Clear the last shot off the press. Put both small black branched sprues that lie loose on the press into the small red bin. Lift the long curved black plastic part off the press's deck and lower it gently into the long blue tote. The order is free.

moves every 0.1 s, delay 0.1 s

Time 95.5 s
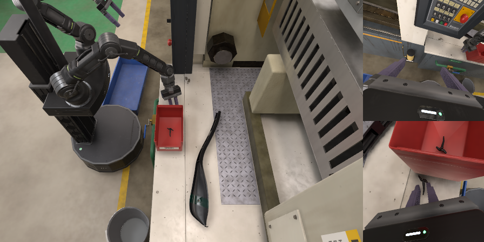C558 R491790445518590460409500458012e418672454 L406719567563576487493489401110e318651506

hold
hold
R500497500
R499489501
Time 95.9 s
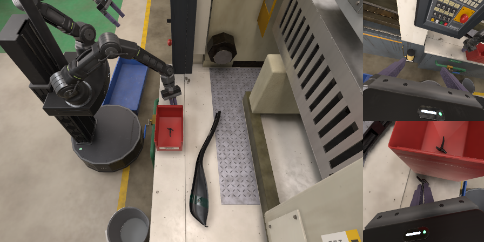C558 R491790445518590460409500458007e418672454 L406719567563576487493489401110e318651506

R498480503
R497470504
R497465505
R497469504
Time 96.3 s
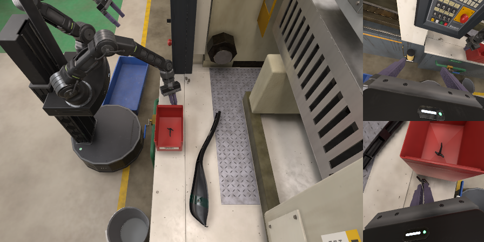C558 R490778447519590461409500458007e414666451 L406719567563576487493489401110e318651506

R498479502
R499489501
hold
hold
